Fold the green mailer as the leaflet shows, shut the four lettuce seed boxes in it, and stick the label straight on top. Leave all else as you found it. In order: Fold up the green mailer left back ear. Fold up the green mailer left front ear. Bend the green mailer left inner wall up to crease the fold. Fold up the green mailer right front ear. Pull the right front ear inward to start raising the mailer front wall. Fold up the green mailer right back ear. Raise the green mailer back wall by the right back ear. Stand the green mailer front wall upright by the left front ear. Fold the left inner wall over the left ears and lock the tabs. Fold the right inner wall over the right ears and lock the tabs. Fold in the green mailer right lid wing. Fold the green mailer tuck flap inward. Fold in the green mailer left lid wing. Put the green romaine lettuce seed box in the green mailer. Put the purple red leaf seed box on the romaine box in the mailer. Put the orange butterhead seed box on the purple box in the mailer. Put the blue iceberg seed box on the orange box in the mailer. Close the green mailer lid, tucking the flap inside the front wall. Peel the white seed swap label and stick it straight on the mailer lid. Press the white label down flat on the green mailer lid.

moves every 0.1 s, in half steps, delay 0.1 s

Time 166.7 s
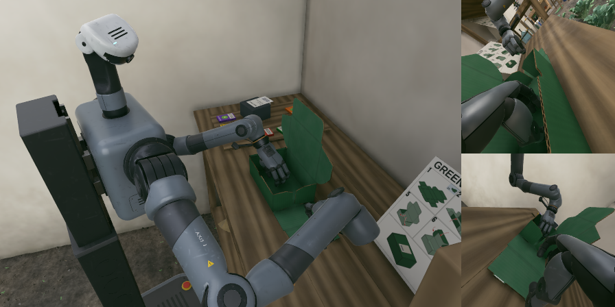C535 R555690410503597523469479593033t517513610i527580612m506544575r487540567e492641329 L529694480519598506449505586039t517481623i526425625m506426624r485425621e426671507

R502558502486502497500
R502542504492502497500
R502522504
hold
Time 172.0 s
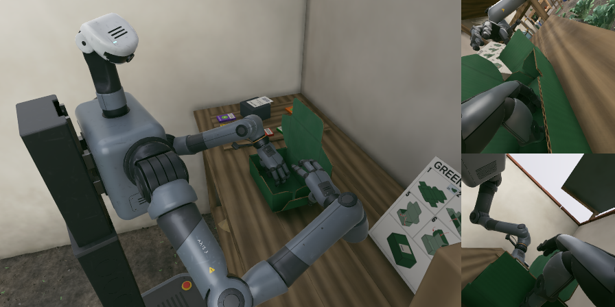C535 R547665432483564575473424559096t517486621i529603624m506603625r483601621e490655338 L530694480519598506449505586039t517480624i526425625m506426624r485425621e426670507

R529542425469504491500i499488500m500488500r501489500
R527536419461504488500i499489500m500488500r501489500e500450458 Lt503495499
R524532407448506483500i499489500m500488500r501489500e495432446
R523534399440508479500t500511502i500499500m500501500r500497500e491424447
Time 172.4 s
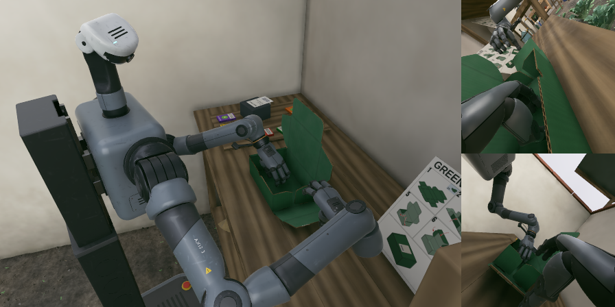C535 R553674414492582556470444577083t517487622i527587625m506587624r484586621e489645329 L530694479519598506449505586039t517481623i526425625m506426624r485425621e426671507

R521544402438508480500t500523503i500496500m500499500r500499500e490428457
R515558428448506483500t500507501m500496500r500498500e493448472
R507568471465504489500t500505499m500495500
R504562500479502494500t500506499i500498500m500496500 Lt503495500
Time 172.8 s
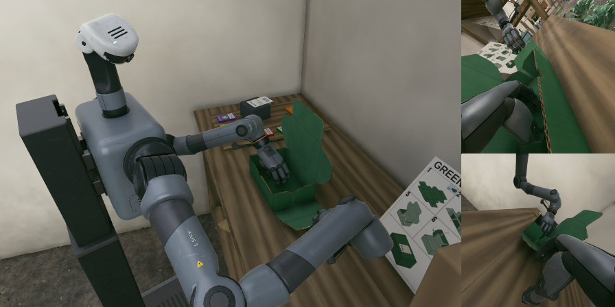C535 R557683395506597522469480593064t517503625i527583625m506585625r484583621e487635323 L530694479519598506449505586039t517481623i526425625m506426624r485425621e426671507

R503534506t500510500
Rt500505501i500496500m500497500
Rt501517499i499489499m500496499
Rt501527495i499484497m500493498
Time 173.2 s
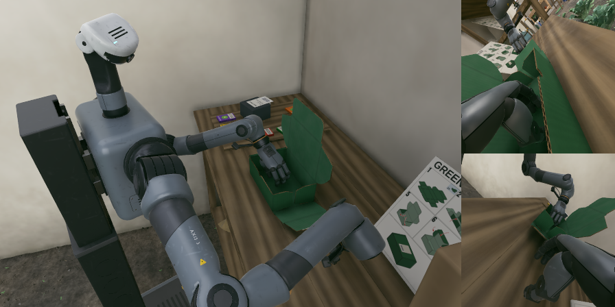C535 R557691394509599514469490595052t517510624i526579625m506579625r484581621e488635323 L530694479519598506449505586040t517481623i526425625m506426624r485425621e426671507

Rt499500499i500504500m500503500
Rm500507501
Rt499486502m500508502 Lt502494501
Rm500506501
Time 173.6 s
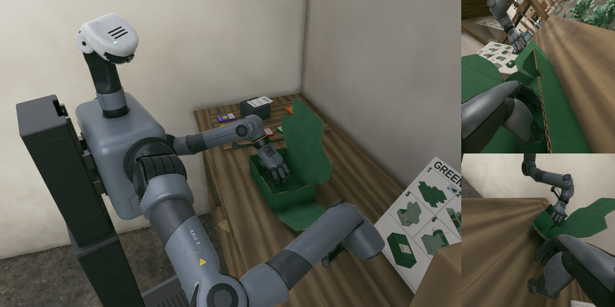C535 R557691394509599514469489595047t517516623i526579625m506579624r484581621e488635323 L530694479519598506449505586040t517481623i526425625m506426624r485425621e426671507

hold
Ri500501500m500503500
Lt503494499
hold
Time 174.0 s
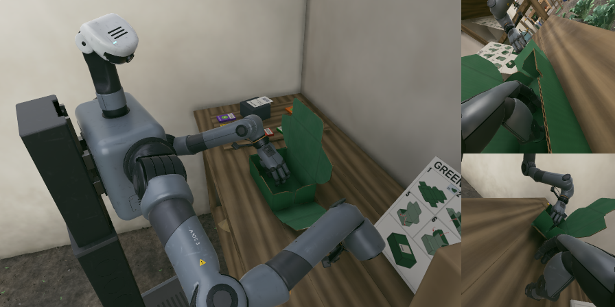C535 R557691394509599514469489595052t516513624i527581625m506582625r484581621e488635323 L530694479519598506449505586039t517481624i526425625m506426624r485425621e426671507

R497504514
R490508539502500502500
R485504552511498505500m500502499
R488488545525494510500
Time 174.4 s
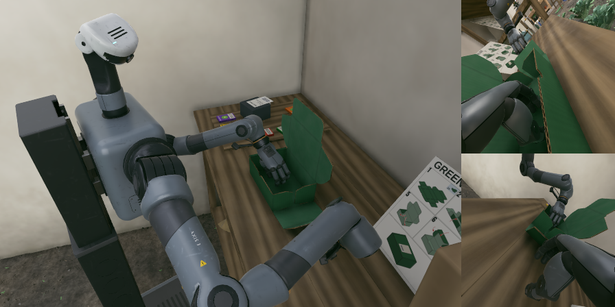C535 R555691400507598518470485594052t516513624i527581625m506582625r484581621e488637325 L530694479519598506449505586040t517481624i526425625m506426624r485425621e426671507

R491468535536494515500
R491454537540494518500m500501500
R488448547534496523500m500499500e512522519
R486442562522498524500
